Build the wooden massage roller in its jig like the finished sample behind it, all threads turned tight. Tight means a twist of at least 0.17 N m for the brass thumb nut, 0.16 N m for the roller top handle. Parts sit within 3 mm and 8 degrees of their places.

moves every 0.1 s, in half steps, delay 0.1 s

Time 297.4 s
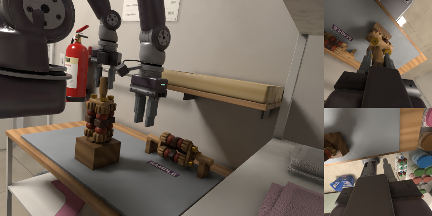C510 R494541399500600501578501437031e471420377 L452525449501600500401501513067e406420427

hold
L496492498
L496478498
L497460499
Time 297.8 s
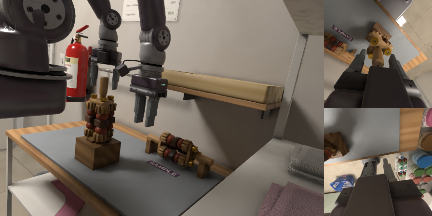C510 R494541399500600501578501437031e471420377 L451523448501600500401501514070e405419427

L500442500
L496438501500492500500
L487444502500480500500
L468456506500460500500
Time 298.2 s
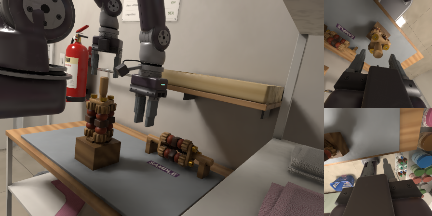C510 R494541399500600501578501437031e471420377 L451512449501600500400501507070e399415425

L448464515500440500500
L433472518500422500500
L428482518500414500500
L428492518498408501500e461480492
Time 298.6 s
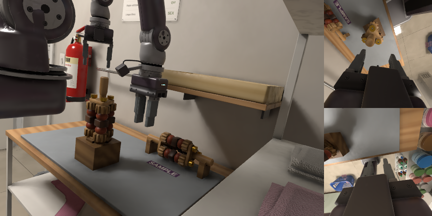C510 R494541399500600501578501437031e471420377 L439506452502600500409502458070e388411422

Re497502499 L432496516499406503500e468480495
L434498517499404503500e472480494
R499500498 L434502517501404502500
L434502517501404502500
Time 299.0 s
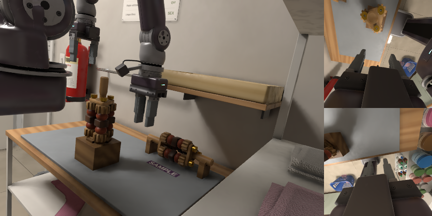C510 R494541399500600501578501437031e471420377 L425506456502600500456501410070e382407421

L433504515501404502500
L433504515501404502500
L433506518501406502500
L431508519500408500500
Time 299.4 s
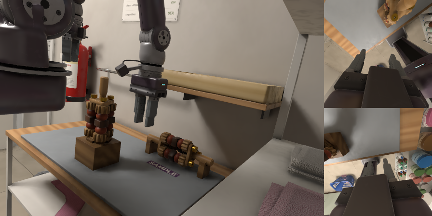C510 R494541399500600501578501437031e471420377 L412506460501600501523501403070e376406419

L430510517498414501500
L433508515499426503500
L441508515501442502500
L453506512501458502500
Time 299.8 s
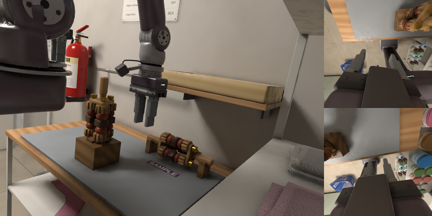C510 R493541399500600501578501437031e471420377 L399508464501600500569499428070e373406418

L467506508501474502500
L479504504501486502500
hold
hold
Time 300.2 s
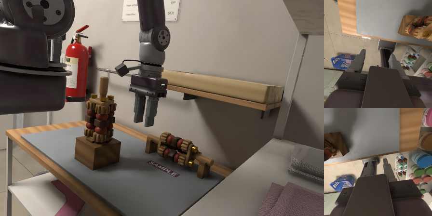C510 R493541399500600501578500437031e471420377 L394509465501600501578500438070e372406418

hold
hold
hold
hold
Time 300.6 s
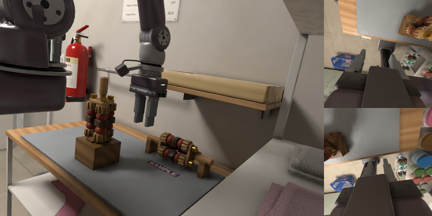C510 R494541399500600501578500437031e471420377 L394509465501600501578500438070e372406418

hold
hold
hold
hold
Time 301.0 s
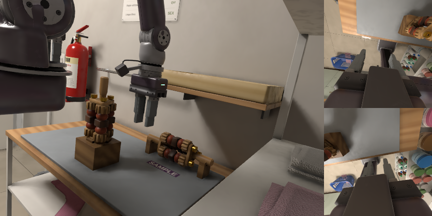C510 R494541399500600501578500437031e471420377 L394509465501600501578500438070e372406418

done
